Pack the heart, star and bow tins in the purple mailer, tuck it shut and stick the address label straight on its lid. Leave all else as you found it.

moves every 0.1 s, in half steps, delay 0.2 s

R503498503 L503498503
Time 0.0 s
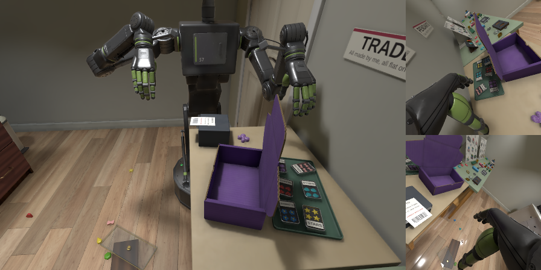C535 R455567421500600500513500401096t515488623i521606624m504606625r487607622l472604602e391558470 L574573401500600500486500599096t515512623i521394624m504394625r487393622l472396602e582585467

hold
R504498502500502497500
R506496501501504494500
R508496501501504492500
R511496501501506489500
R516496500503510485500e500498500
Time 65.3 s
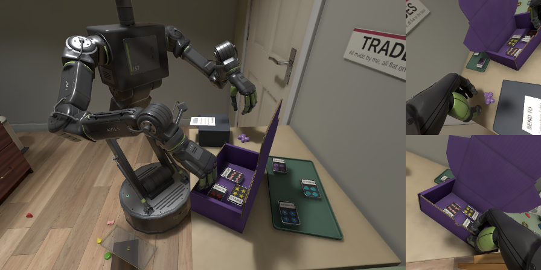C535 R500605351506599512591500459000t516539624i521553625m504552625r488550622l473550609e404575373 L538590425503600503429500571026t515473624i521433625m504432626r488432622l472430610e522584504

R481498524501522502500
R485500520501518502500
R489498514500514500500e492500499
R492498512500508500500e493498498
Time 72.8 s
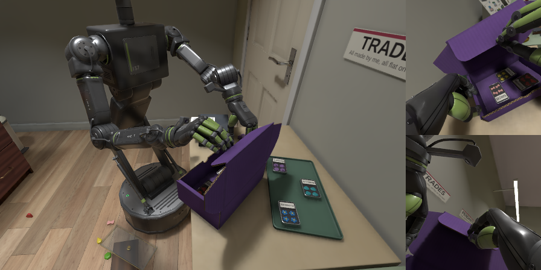C535 R516577352586528457522404481000t514544624i521553626m504550625r488551622l472549609e406611410 L530599382486598484425500567026t515474625i521433625m504432625r488432622l472430610e511576478

hold
Lt498507500i500495500m500495500r500495500l500495500
R497492503503500503500t501497500i500503500m500504500r500505500l499506501 Lt498508500
R494482505504500505500t501486501i501514501m500513501r500510501l499515501 Lt498509500
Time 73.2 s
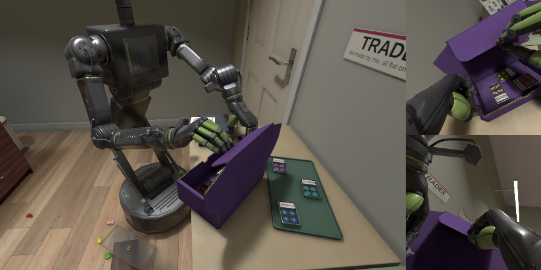C535 R516578352586528457522404481000t514543624i521553626m504551625r487551622l472553609e406611410 L530599382486598484425500567027t515474625i521432625m504431626r488431622l472429610e511576478

R488466510508500509500t501479501i500515501m500516501r499518501l500515500e460468432 Lt498509501
R484456515511500514500i500516500m500519501r500514500l500514499e450448407 L497506505t498510501
R486448514515498516500m500510499r500510499l501510499 L497496505
R490446510517498517500m500506499r501506499 L501484507498498501500
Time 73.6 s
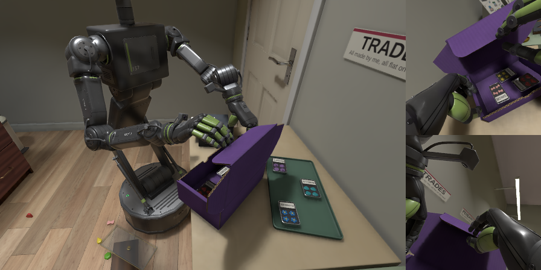C535 R514572353583536458528407475028t515525625i521568626m504568626r487567622l471568610e398604397 L530599382486598484425500566034t515477624i521428625m504428625r488427622l472425610e511576478

R495442507516500520500m500501500r501505499 L512462508493496504500
R498444504516500520500r500502500 L524444514485492507500t501496500
R492442496517500517500m500499500 L540436521478488511500t501495500
R481448490520500515500r500499500 L554436528473486511500t501495500
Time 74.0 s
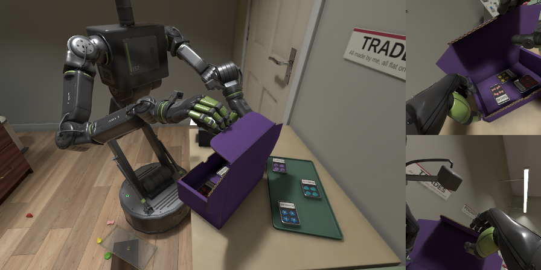C535 R512562354578550463539415465036t515522625i521573626m504573626r488574621l472575609e395588380 L532594382484597481424500565042t514485625i521428625m504428625r488427622l472425610e513575480

R465460482527500514500r500499500e477436462 L561436533470484511500e529500536
R448474478532502510500e460444470 L562432532470482511500
R438488471536504509500 L564430515473486511500
R438502465538504508500 L558434489476490512500
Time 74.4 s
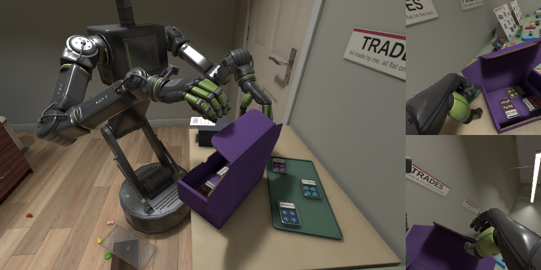C535 R507554351572564473547427451036t515522625i521573626m504572625r488573621l472575609e391574372 L544580387480589460417506555037t514480625i521428625m504428625r488427622l472425610e519575487

R447510450538504505500 L545450461479494512500
R457518434538506505500 L530470442482498512500
R477520424538506505500 L515490446488500510500
R496520419538506505500 L505500462492500506500
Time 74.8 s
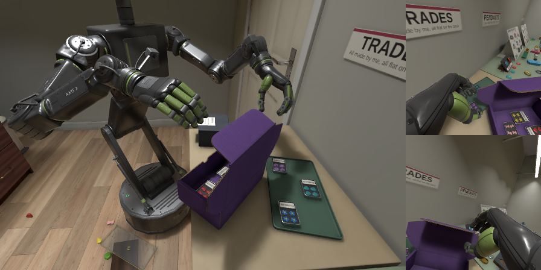C535 R494555342568573490548446431036t515522625i521573626m504572625r488573621l472575609e381568370 L555568382475579444413507548036t515479625i521428625m504428625r488427622l472425610e519567482

R513520425537504504500 L500504484495500504500
R522520428537502504500
R528520433537502504500
R530524439535502505500
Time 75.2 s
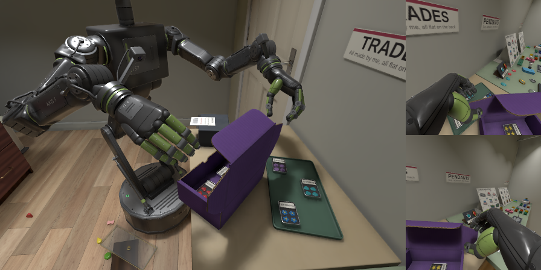C535 R494561325565575510547470417036t515522625i521573626m504572625r488573621l472575609e389565368 L556567374471575440413505549036t515479625i521428625m504428625r488427622l472425610e517564478

R529526456529502504500
R524524473521502504500
R514514489
R504502499 L498496504
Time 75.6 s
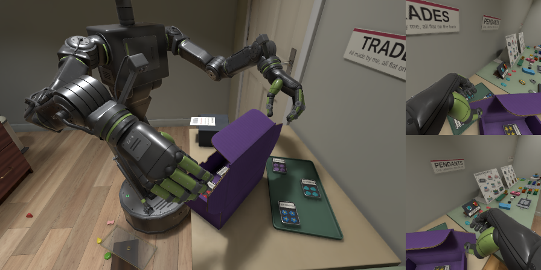C535 R501567313563572529547494412036t515522625i521573626m504572625r488573621l472575609e405560368 L556568374471575440413505548036t515479625i521428625m504428625r488427622l472425610e517564479

hold
R498496504500500500500
hold
R501498504 L500498503
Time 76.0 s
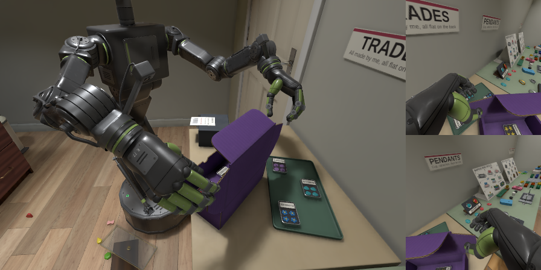C535 R501568312563572530547495412036t515522625i521573626m504572625r488573621l472575609e406560369 L556567374471575440413505548036t515479625i521428625m504428625r488427622l472425610e517564478

hold
hold
hold
R499496506 L499498506
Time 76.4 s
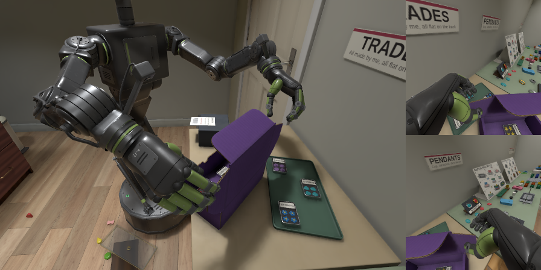C535 R501568312563572530547495412036t515522625i521573626m504572625r488573621l472575609e406560369 L556567374471575440413505548036t515479625i521428625m504428625r488427622l472425610e517564478

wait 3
R502502506500498500500t500506500i500493500m500495500r500495500l500495500 L497502500t500493500i500505500m500505500r500505500l500504500
R510508510501496502500 L495508494501500502500
R519518513503494503500i500493500m500495500r500495500l500495500 L493518488503502503500t500493500i500505500m500505500r500505500l500505500
R527524517503490503500t500505500i500493500m500495500r500495500l500495500 L490524482503502503500t500494500i500505500m500505500r500505500l501505500
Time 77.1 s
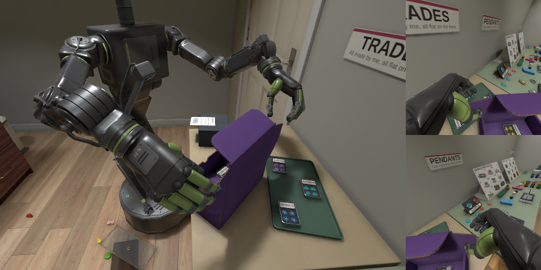C535 R502568313562572530548495412030t515524625i521569626m504570625r488570621l472572609e407560369 L556568374471575440413505548031t515476625i521430625m504430626r488430622l472427610e517564478

R528526518503490503500t500505500i500493500m500498500r500495500l500495500 L488528482503502503500t500494500i500505500m500505500r500505500l501506500e493486485
R527524517501490504500t500505500i500493500m500501500r500501500l501494500 L489526483503502503500t500494500i500505500m500505500r500505500l500506500e496482488
R516514513501492504500t500505500i500493500l501494500 L492516491503502503500t500494500i500505500m500505500r500505500l500506500e498480491
R508506509t500505500i500493499r500503500l500494500 L493506495t500494500i500505500m500505500r500505500l500506500e499482493
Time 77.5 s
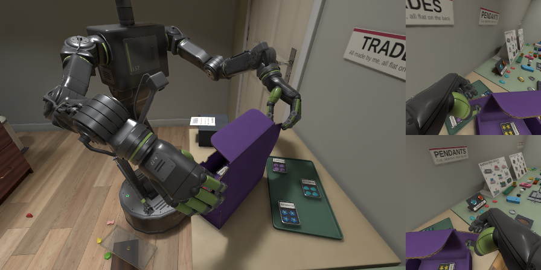C535 R507574316558573536554499416017t515531625i521560626m504565625r488564621l472566609e414559371 L554574369468575443413501550017t515468625i521437625m504436626r488436622l473434610e515562475

R502500506t499505500i500493499l500495500 Lt500494500i500506500m500506500r500505500l500506500
Rt499505500 L498498504500498500500t500493500i500506500m500506500r500506500l500506500
R497498505501504502500t500505498i500498499m500498499l500499500 L497498505500496500500t500497499i500506500m500506500r500506500l500502499
R495500509503510500500t501509496i499496498m500497499r500499500l500498500 L495498507501490502500i500506500m500506500r500506500
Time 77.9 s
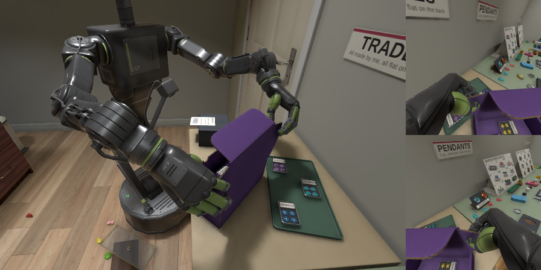C535 R509576316556573538556500417009t515536625i521552625m504567625r487568622l472560610e416558371 L553576368467576444414500551004t515462625i521443626m504443626r488442622l472441610e516560475

R492500512504520502500t501511495i499495497m500496499 L492500509501482504500t501491497i500503499m500501499r500502499l501501499
R489498514507528502500t501511496i499494497r500498500 L488500510502474506500t502482494i499505497m500501498r500503499l501500500e500510503
R488498517508534504500t501512496i500493497l501497499 L485500510502466509500t503477491i499507495m500502497e497508500
R490498519510538502500t501513495r500498500l501496499 L483500511502462509500t502479492r500503499
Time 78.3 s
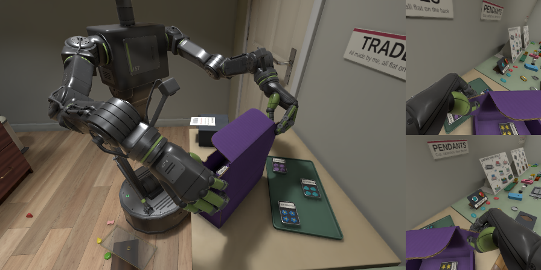C535 R508576318560573533545503411004t515538623i520552624m504563624r488566622l472559610e410562370 L552576369473576440408497539000t515461625i521448626m504446626r487445622l473443609e516563476

R490500519510538502500 L482498510502462509500i500507496m500504498r501505498l500501500
R489500522510538500500i499492497m500499499r500498499l500497499e483508498 L482498510500462510500t502482493i500508497e494492489
R491500523509538498500 L482500507498462510500e502480493
R492500525509538495500m500499500 L481500505496462508500e501476492
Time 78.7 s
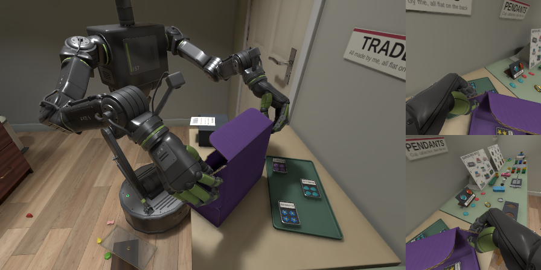C535 R506576320565573521522509403003t515539623i521551625m504563624r488565621l473558610e405565370 L549576370484575436402492515000t514459625i521447625m504445625r487445622l473443609e515564475

R492502525506538492500 L479500506495462507500e497478490
R493504526504538489500 L477502506492462506500e495478484
R493506526503536485500 L477502506491462505500e491480486
R493508526502534483500 L475504507488464502500e491482486
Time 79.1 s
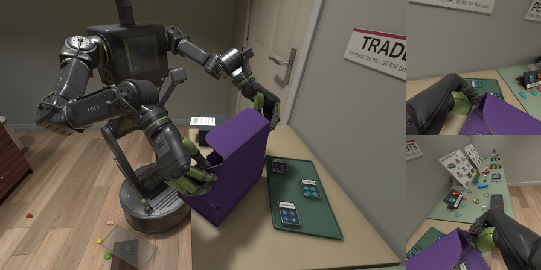C535 R504577324573568502490513401003t515539623i521552625m504562624r488563621l472558609e402568370 L545576371502572431402487484000t515460625i521447625m504445625r488445622l473443609e515560474

R494508528500532482500 L474504506484464500500e490482485
R494510528499532480500 L474506506483466498500e489482486
R493514529498530476500 L474508506479468496500e488482482
R490518529495526475500 L474510506478470495500e486488486
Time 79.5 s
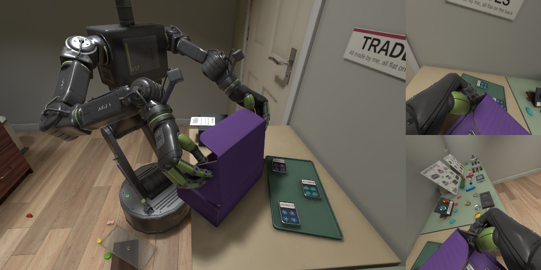C535 R502577328579559485470515406003t515539623i521552625m504562624r488563621l472557609e402575373 L542577372519566427409485462000t515460625i521447625m504445625r488445622l473443609e514556472

R490522529493522472500 L472512507477472493500e482500484
R487526529489518470500 L471514508474476490500e480514485
R485530525485512469500i499490496 L469518510473482486500e478540492
R485534525480506470500e469558538 L469522510472486484500e467580498
